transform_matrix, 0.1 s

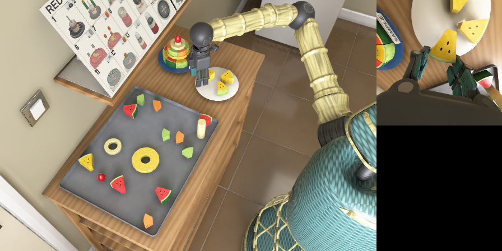R 638 -369 940, 0 -1 -100, -54 84 0, 51. Camera 481 570 2036, 11 -53 -84, -97 -22 1
matrix: -0.845 -0.535 -0.004 0.638 -0.535 0.845 -0.007 -0.369 0.008 -0.004 -1.000 0.940; gripper: 0.051

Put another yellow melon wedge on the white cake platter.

matrix: -0.840 -0.543 -0.005 0.638 -0.543 0.840 -0.007 -0.367 0.008 -0.003 -1.000 0.935; gripper: 0.047
